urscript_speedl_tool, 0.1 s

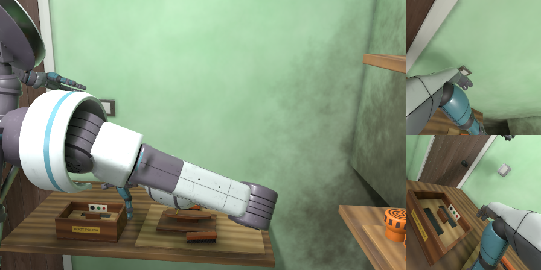R -285 664 1244, 0 97 22, -39 -20 90, 119, tips 21 -32 141, 30 146 143, 6 147 144. L -530 253 1499, 98 20 -2, 5 -34 -94, 119, tips 21 14 152, 30 -130 154, 6 -130 154. Camera 811, 1 29 96, 100 -3 0

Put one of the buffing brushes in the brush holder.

speedl(in_tool([-0.129, -0.104, 0.030, -0.01, -0.12, -0.70]), a=5) # right
rq_move(0) # right
set_thumb([0.000, 0.000, 0.000]) # right
set_index([0.000, 0.000, 0.000]) # right
set_middle([-0.010, -0.002, -0.005]) # right
speedl(in_tool([0.000, 0.000, 0.001, 0.00, 0.00, 0.00]), a=5) # left
rq_move(0) # left
set_thumb([0.000, 0.000, 0.000]) # left
set_index([0.000, 0.000, 0.000]) # left
set_middle([0.000, 0.000, 0.000]) # left
